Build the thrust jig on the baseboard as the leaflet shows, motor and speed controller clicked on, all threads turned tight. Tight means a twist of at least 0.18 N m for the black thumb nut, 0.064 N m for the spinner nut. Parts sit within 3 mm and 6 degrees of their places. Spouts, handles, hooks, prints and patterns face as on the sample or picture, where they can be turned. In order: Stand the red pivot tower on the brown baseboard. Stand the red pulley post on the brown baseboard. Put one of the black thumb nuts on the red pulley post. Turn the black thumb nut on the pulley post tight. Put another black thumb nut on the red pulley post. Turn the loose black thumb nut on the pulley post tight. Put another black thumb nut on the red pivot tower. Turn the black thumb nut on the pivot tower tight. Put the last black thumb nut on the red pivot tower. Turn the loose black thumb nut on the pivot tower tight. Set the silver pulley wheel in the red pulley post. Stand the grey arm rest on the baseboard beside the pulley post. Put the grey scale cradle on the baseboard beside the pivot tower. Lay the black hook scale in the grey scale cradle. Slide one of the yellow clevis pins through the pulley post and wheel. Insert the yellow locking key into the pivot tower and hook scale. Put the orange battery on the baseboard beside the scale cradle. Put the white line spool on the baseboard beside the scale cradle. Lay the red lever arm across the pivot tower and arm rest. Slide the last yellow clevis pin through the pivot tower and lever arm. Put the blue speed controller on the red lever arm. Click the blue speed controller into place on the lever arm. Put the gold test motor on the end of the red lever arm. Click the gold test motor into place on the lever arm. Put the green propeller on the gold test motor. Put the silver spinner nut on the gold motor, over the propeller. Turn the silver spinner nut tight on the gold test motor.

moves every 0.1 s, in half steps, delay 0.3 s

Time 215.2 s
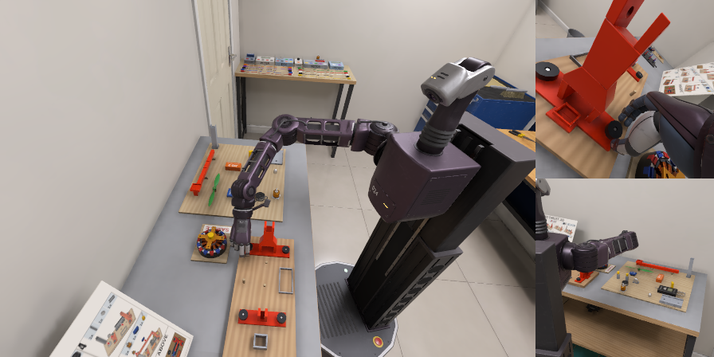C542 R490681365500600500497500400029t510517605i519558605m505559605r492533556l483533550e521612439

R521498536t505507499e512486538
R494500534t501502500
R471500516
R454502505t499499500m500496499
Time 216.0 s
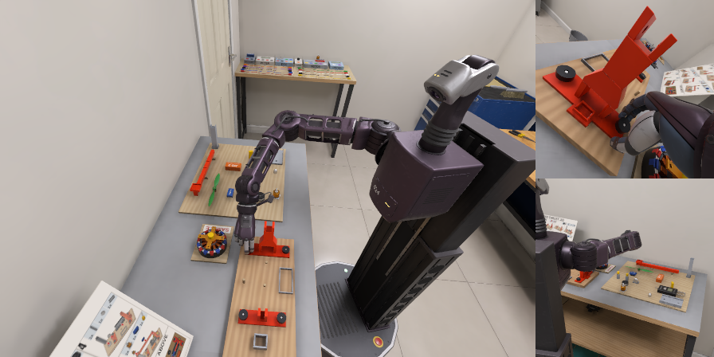C542 R491681369500600499498499400032t513520605i521564605m506563606r492533556l483533550e522611444

R531498482i500499500m500501501
R535498493e500482506
R539500498e500482508
R533498516t505507500e506482525
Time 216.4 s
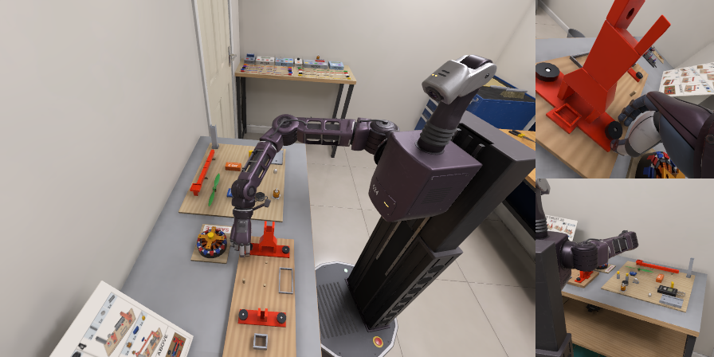C542 R490681365500600500497500400030t510516605i520559605m505559605r492533556l483533550e521612439

R521498536t505508500
R494498534t501502500
R471500517
R454500505t499498500m500496499
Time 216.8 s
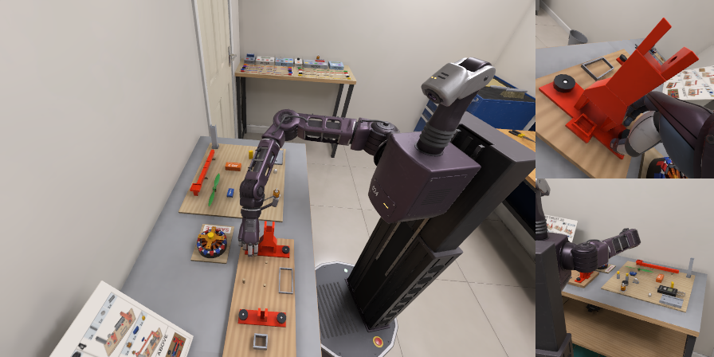C542 R496681367499600500497500400028t513519605i520559605m505559606r492533556l483533550e521608442

R452502500m499492498
R471502483m499492498
R497502464i498493499
R518500467i499494499m500501500
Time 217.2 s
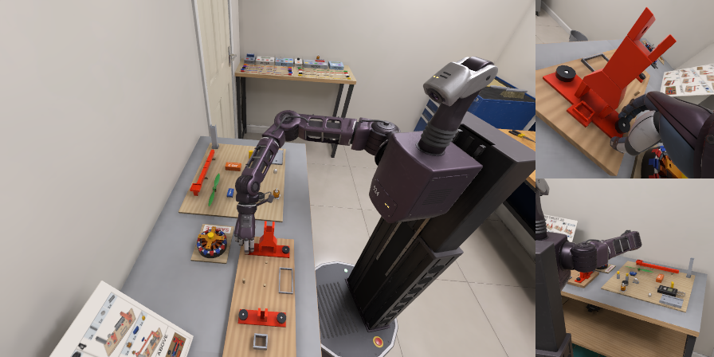C542 R491681369500600500498500400032t513519605i521564606m506564606r492533556l483533550e522610444

R529498483i500499500e496480493
R533498494e499480502
R532498496t504504500
R514498505i500501500
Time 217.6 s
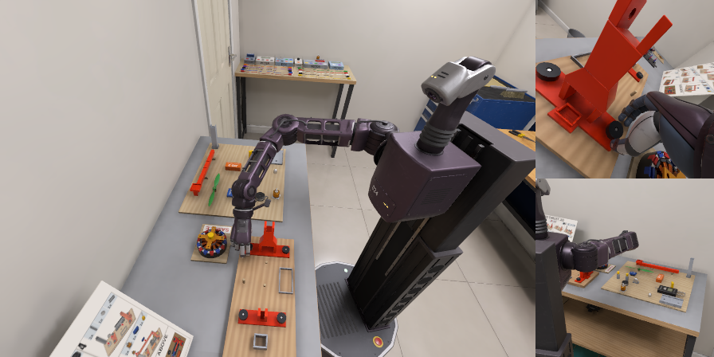C542 R490681365500600500497500400029t511517605i520558605m505559605r492533556l483533550e521612440

R492498517500498500500t504507499
R485500516500486500500t502505499
R494500508500472500500
R500500500500464500500t499500500
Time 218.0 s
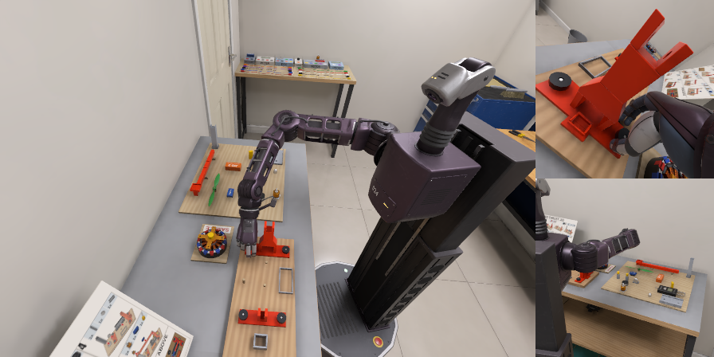C542 R494681366500600500498500400029t513518605i520559605m505560605r492533556l483533550e521609441

R501498498500464500500t499498500
R501498498500462500500
R503500497500464500500
R501500498500476500500
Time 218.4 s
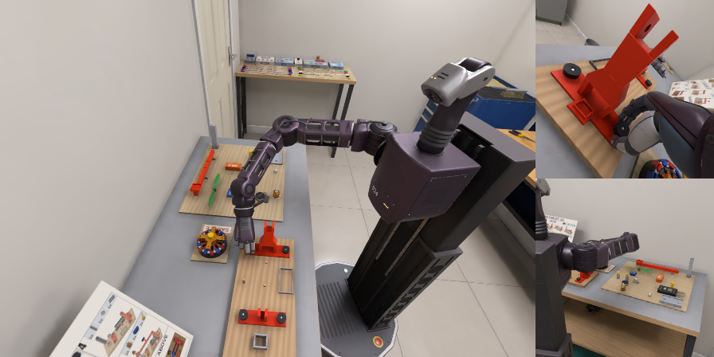C542 R492681367500600499516500401026t514521604i520560605m505560605r492533556l483533550e522614441

hold
R502498500
hold
hold
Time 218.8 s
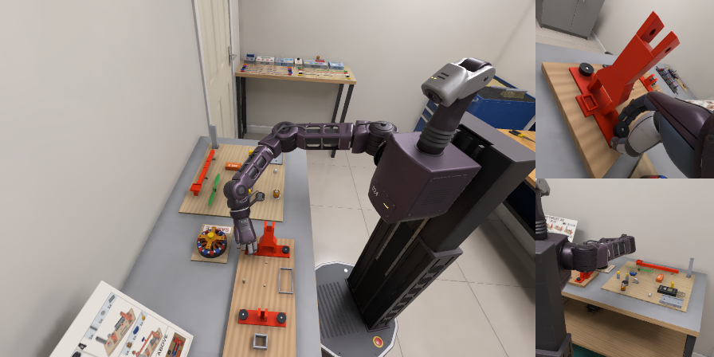C542 R492681367500600499535499406028t513519604i520560605m505560605r492533556l483533550e521617437

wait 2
R500498500502502501500t499504500i500496500m500495500
R500496500
R500496500i500496500m500495500
R500498500500502500500t500503500m500500499
R500498500500516500500m500497499e500488510
